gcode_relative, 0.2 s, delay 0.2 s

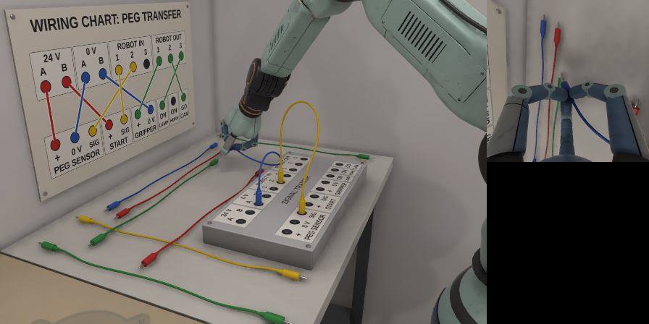R 560 -411 52, 49 -31 -81, -70 42 -58, 7, tips 0 -9 129, 11 5 132, -12 4 132. Base. Camera 139 612 436, 33 -87 -36, -94 -35 -1

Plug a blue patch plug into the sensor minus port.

G91 G1 X1.0 Y0.4 Z10.5 A-0.2 B0.5 C1.3 S0.0
M100 (thumb) 0.0 -1.1 0.7
M100 (index) 1.7 0.7 0.9
M100 (middle) -1.5 1.5 1.0
